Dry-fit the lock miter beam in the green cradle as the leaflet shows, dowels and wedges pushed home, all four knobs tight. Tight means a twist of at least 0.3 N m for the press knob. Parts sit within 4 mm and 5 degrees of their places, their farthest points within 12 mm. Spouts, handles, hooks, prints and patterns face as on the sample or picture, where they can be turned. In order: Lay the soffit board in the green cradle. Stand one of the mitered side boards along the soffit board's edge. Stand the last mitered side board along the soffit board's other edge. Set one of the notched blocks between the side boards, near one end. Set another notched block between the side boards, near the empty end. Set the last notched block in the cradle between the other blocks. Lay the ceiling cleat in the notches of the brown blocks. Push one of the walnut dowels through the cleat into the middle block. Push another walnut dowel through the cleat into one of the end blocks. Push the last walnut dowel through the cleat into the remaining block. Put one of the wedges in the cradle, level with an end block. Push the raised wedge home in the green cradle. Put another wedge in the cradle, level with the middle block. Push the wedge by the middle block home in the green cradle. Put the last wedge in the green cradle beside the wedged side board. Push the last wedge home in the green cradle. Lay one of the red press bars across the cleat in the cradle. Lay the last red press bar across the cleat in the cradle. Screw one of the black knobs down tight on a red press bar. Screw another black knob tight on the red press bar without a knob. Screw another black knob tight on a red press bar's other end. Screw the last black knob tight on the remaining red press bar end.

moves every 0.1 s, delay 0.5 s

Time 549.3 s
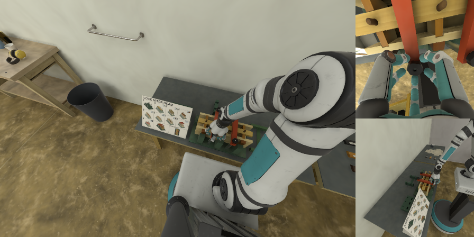C560 R557686326500600500514500401046t500469647i529490647m518525647r482525647l470491647e553534278

R501500499500456500500
R501500499500447500500
R501499499499447501500
R501499499499446501500
R501499499500446500500
R500499498500446500500
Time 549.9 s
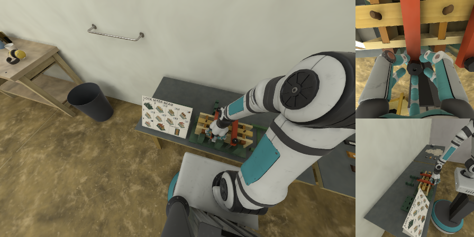C560 R557686326501600500552499415046t500469647i529490647m518525647r482525647l470491647e553534278

R500499498499446500500
R501500499499447500500
R501500499500447501500
R501499499500446501500
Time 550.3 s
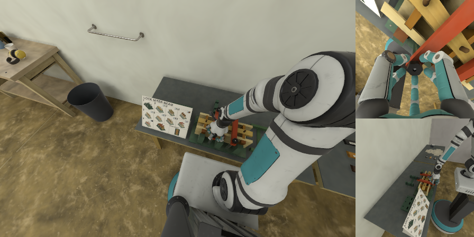C560 R558686326501600499595499468046t500469647i529490647m518525647r482525647l470491647e553534278

R501499499500446500500
R501499499499446500500
R501499499499447500500
R501499499500447500500
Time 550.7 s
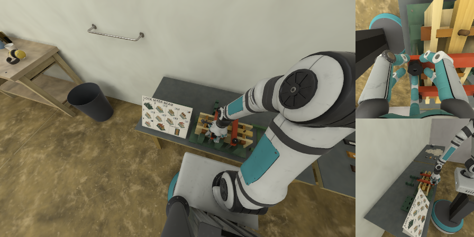C560 R557687325501600499590499544046t500469647i529490647m518525647r482525647l470491647e553534278

R500500498500446500500
R500500499499446500500
R501499499499446500500
R501499499500446501500
